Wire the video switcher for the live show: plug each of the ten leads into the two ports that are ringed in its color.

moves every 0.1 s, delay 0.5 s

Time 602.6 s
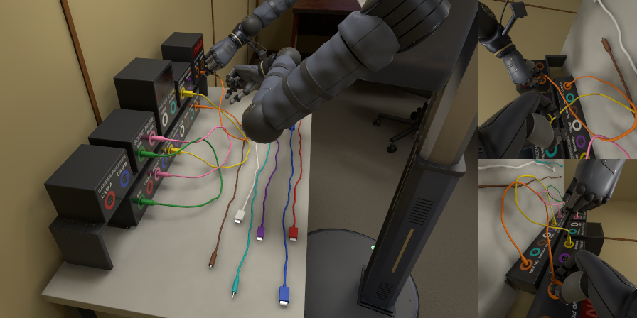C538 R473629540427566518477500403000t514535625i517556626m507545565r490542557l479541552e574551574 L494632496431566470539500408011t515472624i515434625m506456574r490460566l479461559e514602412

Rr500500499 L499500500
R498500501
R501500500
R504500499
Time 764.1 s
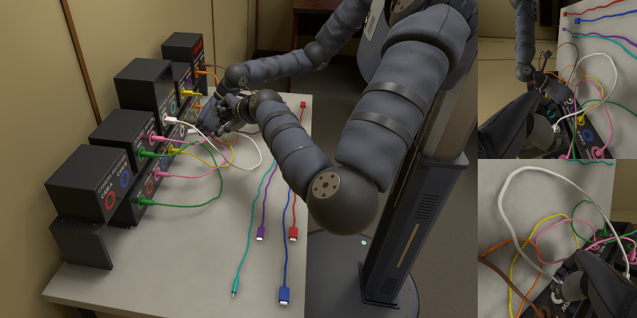C538 R470656487443569543485543411000t514540624i516555625m506545563r490543556l478542551e565610529 L486625441426566515481501402017t515476624i516430626m506456574r490460566l479461559e535585334

hold
hold
hold
hold
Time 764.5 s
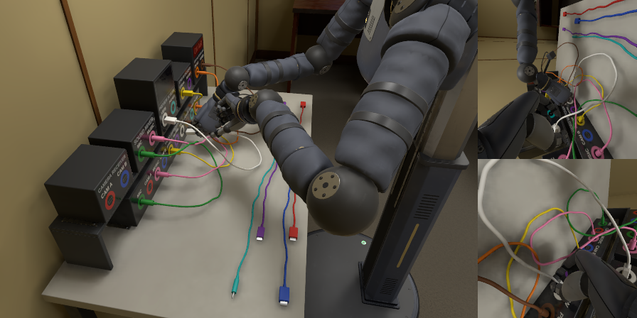C538 R469657487448570549470539413000t514539624i516555626m506545564r490543557l478542552e567613524 L486625441426566515481501402017t515476624i516430626m506456574r490460566l479461559e535585334

R499500501500501500500
R498500502
R497500502
R497500501
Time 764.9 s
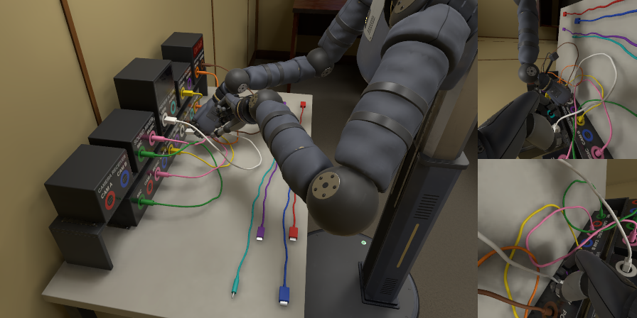C538 R468658487450570551463536415000t514539624i516555626m506545564r490543557l478542552e567614522 L486625441426566515481501402017t515476624i516430626m506456574r490460566l479461559e535585334

R497499501
R497499501499500500500
R497499501t502508497i502491497
R497500500t502509497i502490497
R496500500t502511496i502488496m500500499r499500499
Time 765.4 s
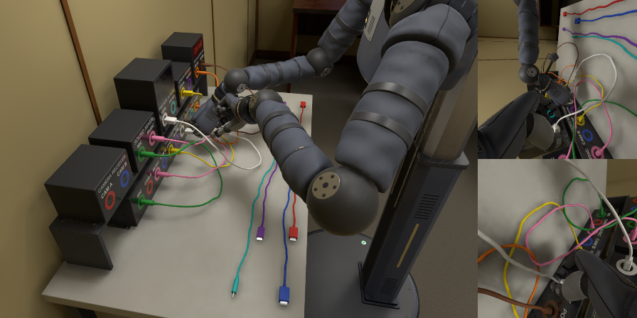C538 R467658488451570552462536415000t514539624i516555626m506545564r490543557l478542552e567613522 L486625441426566515481501402017t515476624i516430626m506456574r490460566l479461559e535585334

Rt502513496i502487495l500500499
R497500500t502515495i502486494
Rt502516494i502485493
hold
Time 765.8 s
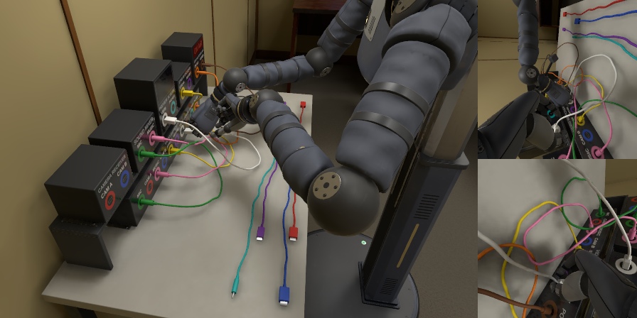C538 R467657488451570551462536415000t514539624i517555626m506545564r490543557l478542552e566613522 L486625441426566515481501402017t515476624i516430626m506456574r490460566l479461559e535585334

hold
R498500502499499500500t500514495i499486494
R498500502499497500500t500512496i499488496
R497500503497496501500t500510496i500489496
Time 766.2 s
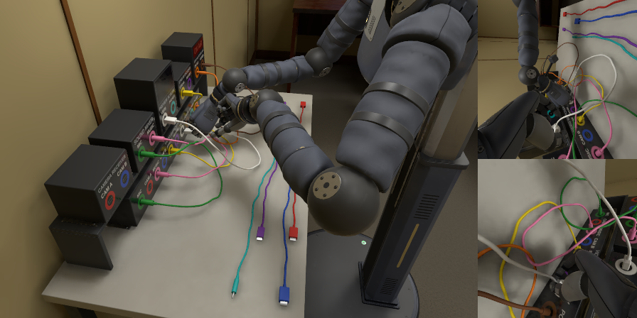C538 R466657487451570551462536415000t515539624i518554625m506545563r489543556l478542551e566613522 L486625441426566515481501402017t515476624i516430626m506456574r490460566l479461559e535585334

R495499504495496502500t502510497i502490497
R495499505492496502500t501509497i501491497
R495499506489495502500i501492497
R494500507488495502500t500508498
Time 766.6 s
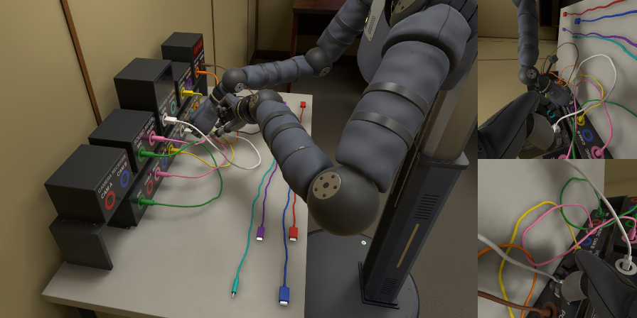C538 R466658487450571550463535414000t515540624i517554625m506545563r489543556l478542551e566613522 L486625441426566515481501402017t515476624i516430626m506456574r490460566l479461559e535585334

R494500507489496502500
R495500506489496502500i501494498
R494499505490495503500l501500501
R493499505492496502500e499496507
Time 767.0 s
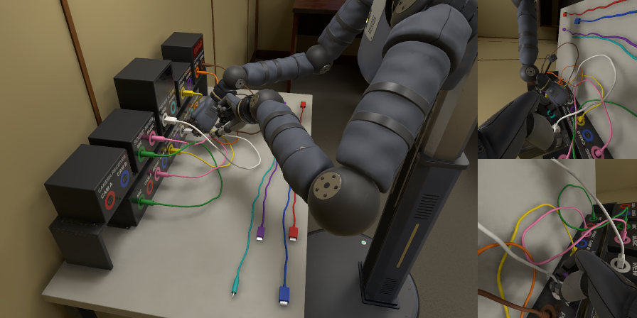C538 R466657487446574540468526409000t516539624i517554626m506545563r489543556l478542551e567612526 L486625441426566515481501402017t515476624i516430626m506456574r490460566l479461559e535585334

R492500505495498502500m500500501e498498503
R492500504497499502500
Rt497505498
R492500503r500500501
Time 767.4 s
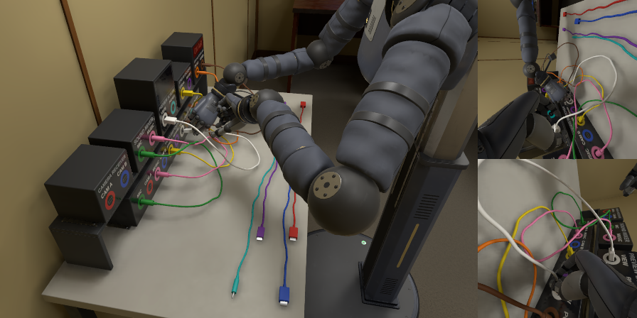C538 R465657488442578524474510404000t518542624i517552625m506545563r489543556l478542551e568610532 L486625441426566515481501402017t515476624i516430626m506456574r490460566l479461559e535585334

hold
Rt497506498
R492501503502500500500i501493498r500500499
R493502502504500500500m500500499
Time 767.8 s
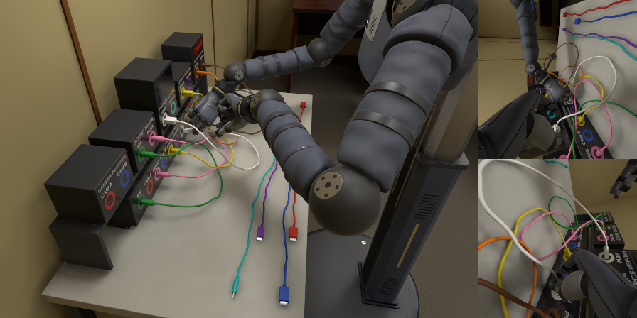C538 R465657488440578517477503403000t519542624i517553625m506545564r489543556l478542552e569610534 L487625441426565515481501402017t515476624i516430626m506456574r490460566l479461559e535585334

R493503501507500499500l500500499
R493504501511500499500
R494503501514500498500
R494502501515500498500
R494501501516500498500
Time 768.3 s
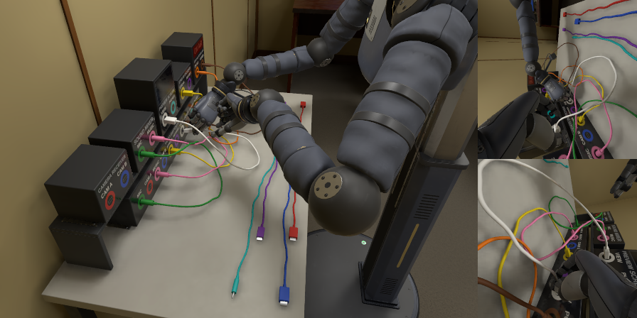C538 R465657488440578517477504403000t519542624i517553625m506545564r490543557l478542552e569609534 L486625441426565515481501402017t515476624i516430626m506456574r490460566l479461559e535585334

R494500501515500498500
R495499502510500499500
hold
R495499503
